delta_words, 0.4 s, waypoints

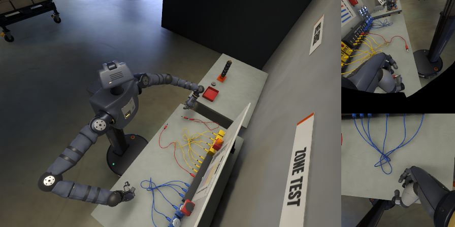R -141 1170 200, -5 64 77, 49 68 -54, 13, tips 17 27 106, 17 67 108, 6 43 74, -10 40 66, -21 39 60. L 262 1189 916, -39 91 12, 29 0 96, 14, tips 17 -27 107, 17 -67 108, 6 -44 74, -10 -40 66, -21 -39 59. Base. Camera 1311, 9 82 57, 99 -11 0

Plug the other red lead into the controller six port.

R away 1 tipaway 0 open 1t500500500i500500500m500500500r500500499l500500500 L right 0 tipaway 0 close 1t500500499i500500501m500500500r500500500l500500499 B500500433
